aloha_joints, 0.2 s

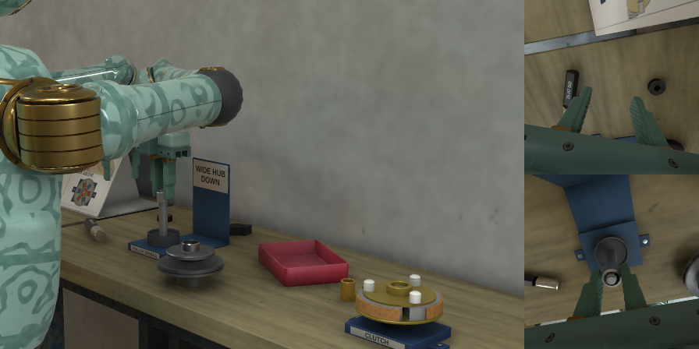R joints 102 -5 -92 69 -120 107 -141, 494 83 120, 0 0 -100, 0 -100 0, 23. L joints 89 47 -74 83 124 -122 -36, 559 310 112, 0 0 -100, 92 -38 0, 50. Torso joints 297. Base. Camera -503 -1180 472, 69 69 -19, 71 -71 1
[1.553, 0.817, -1.283, 1.454, 2.162, -2.122, -0.625, 0.45, 1.783, -0.086, -1.611, 1.200, -2.102, 1.875, -2.457, 0.21, 0.297, 0.000, 0.000, 0.000]

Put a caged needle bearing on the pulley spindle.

[1.554, 0.818, -1.283, 1.456, 2.162, -2.122, -0.624, 0.45, 1.730, -0.085, -1.624, 1.204, -2.131, 1.839, -2.434, 0.14, 0.297, 0.000, 0.000, 0.000]
